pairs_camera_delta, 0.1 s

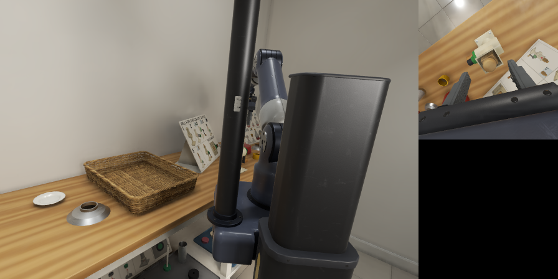R 187 -91 1230, -9 97 23, -81 6 -58, 70. Base. Camera 1252, 8 -97 -24

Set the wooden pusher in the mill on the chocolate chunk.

position x=+19 y=-21 z=-19 rotation rx=-0.1 ry=+0.0 rz=+0.0 grip=+1 | base forward=+0 left=+0 turn_left=+0.0
